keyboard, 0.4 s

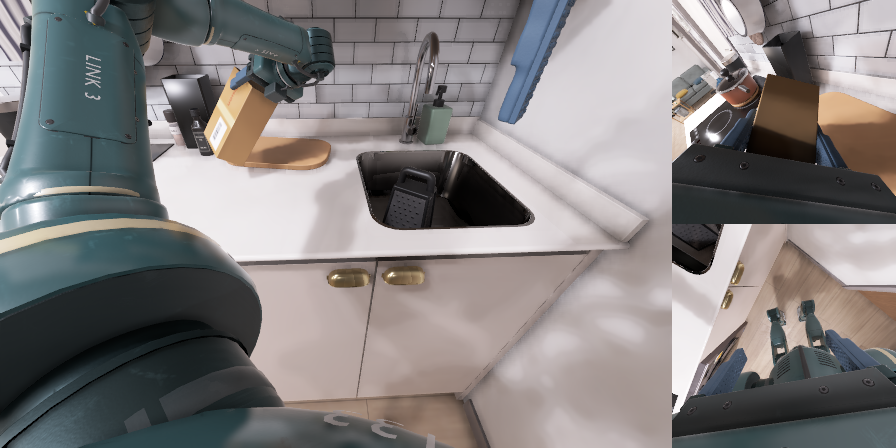R 154 35 122, 0 100 0, 74 0 -67, 110. L -198 124 643, -78 40 48, 62 57 54, 69. Camera 324, 0 63 78, 100 0 0

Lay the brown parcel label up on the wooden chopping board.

L> d12 f18 w43 k6 e13 j7 x10
